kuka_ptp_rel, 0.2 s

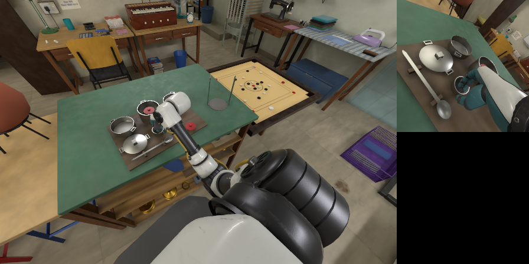R joints 18 10 115 20 -94 -9, 492 -238 45, -1 0 -100, 95 30 -1, 16, tips 15 31 124, 23 63 125, 6 63 125, -10 40 66, -22 39 60. Torso joints 333. Base. Camera 69 -56 586, 43 -44 -79, -69 -73 3

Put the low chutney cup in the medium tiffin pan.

PTP_REL {A1 -0.34, A2 -0.11, A3 -0.41, A4 -0.14, A5 0.71, A6 -0.25}
GRIP(16.4)
